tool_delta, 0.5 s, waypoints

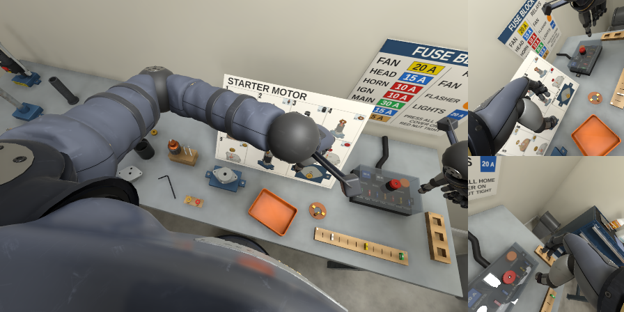R 533 543 173, 0 100 -1, 100 0 -9, 45, tips 15 17 125, 24 77 125, 6 77 125, -10 40 66, -21 39 60. L 173 455 220, 0 100 0, -75 0 -66, 44, tips 15 -17 124, 24 -77 125, 6 -77 125, -10 -40 66, -22 -39 60. Base. Head 23 63. Camera 709, 0 89 45, 100 0 0

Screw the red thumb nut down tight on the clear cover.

R437572460500500475501t499500500i500500500m500500500r500500500l500500500 L500500500500500500499t500499500i500500500m500500500r500500500l500500500 B500500500 E500500
